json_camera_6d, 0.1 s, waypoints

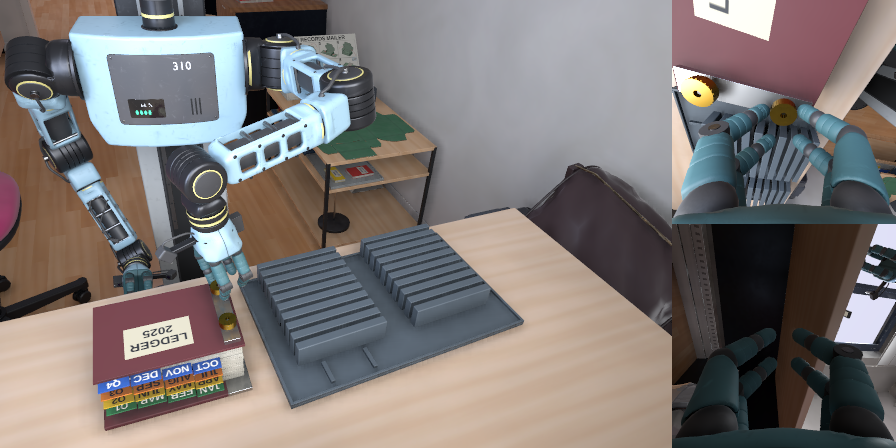R -435 182 1090, 39 45 -80, 14 -89 -43, 16, tips 19 -16 131, 19 17 131, -19 16 131, -19 -16 131. L -186 96 836, 5 75 66, -61 -50 62, 28, tips 19 22 131, 19 -23 132, -19 -17 129, -19 18 130. Base. Camera 1438, 6 -81 -59
{"right": {"position": [-0.435, 0.182, 1.090], "rotation": [0.910, -0.061, 0.409, 0.136, -0.890, -0.435], "gripper": 0.016, "thumb": [0.019, -0.016, 0.131], "index": [0.019, 0.017, 0.131], "middle": [-0.019, 0.016, 0.131], "ring": [-0.019, -0.016, 0.131]}, "left": {"position": [-0.186, 0.096, 0.836], "rotation": [-0.793, 0.427, -0.433, -0.607, -0.499, 0.618], "gripper": 0.028, "thumb": [0.019, 0.022, 0.131], "index": [0.019, -0.023, 0.132], "middle": [-0.019, -0.017, 0.129], "ring": [-0.019, 0.018, 0.130]}, "base": [0.000, 0.000, 0.000]}

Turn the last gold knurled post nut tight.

{"right": {"position": [-0.435, 0.181, 1.090], "rotation": [0.911, -0.060, 0.408, 0.138, -0.888, -0.439], "gripper": 0.017, "thumb": [0.019, -0.016, 0.131], "index": [0.019, 0.016, 0.131], "middle": [-0.019, 0.016, 0.131], "ring": [-0.019, -0.016, 0.131]}, "left": {"position": [-0.192, 0.092, 0.840], "rotation": [-0.467, 0.607, -0.643, -0.884, -0.317, 0.343], "gripper": 0.028, "thumb": [0.019, 0.023, 0.131], "index": [0.019, -0.023, 0.131], "middle": [-0.019, -0.020, 0.130], "ring": [-0.019, 0.021, 0.130]}, "base": [0.000, 0.000, -0.001]}
